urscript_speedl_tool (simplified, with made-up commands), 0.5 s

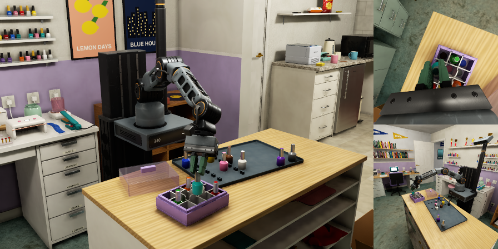R 31 467 1032, -17 81 -56, -95 0 30, 15. Base. Camera 622, 0 30 95, 100 0 0

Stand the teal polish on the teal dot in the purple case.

speedl(in_tool([-0.044, 0.001, 0.064, -0.01, -0.02, -0.01]), a=5)
rq_move(255)
set_base([0.000, 0.000, 0.000])
